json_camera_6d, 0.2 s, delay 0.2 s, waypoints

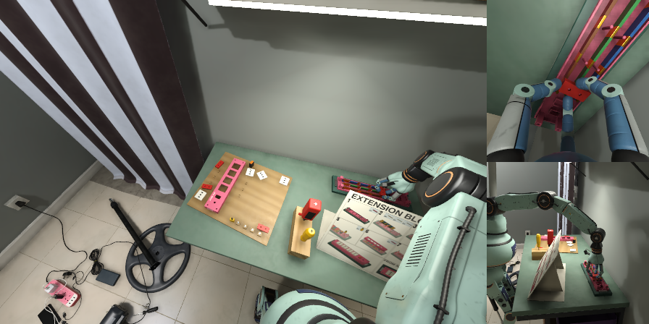R 675 148 827, -1 58 82, 30 -78 55, 27, tips 0 -20 147, 19 12 147, -19 11 147. Base. Camera 803, 0 -61 -79
{"arm": {"position": [0.675, 0.148, 0.827], "rotation": [-0.953, -0.255, 0.163, 0.303, -0.776, 0.553], "gripper": 0.027, "thumb": [0.000, -0.020, 0.147], "index": [0.019, 0.012, 0.147], "middle": [-0.019, 0.011, 0.147]}, "base": [0.000, 0.000, 0.000]}

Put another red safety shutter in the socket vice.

{"arm": {"position": [0.674, 0.149, 0.827], "rotation": [-0.953, -0.255, 0.163, 0.303, -0.776, 0.553], "gripper": 0.036, "thumb": [0.000, -0.026, 0.147], "index": [0.022, 0.013, 0.146], "middle": [-0.023, 0.013, 0.147]}, "base": [0.000, 0.000, 0.000]}
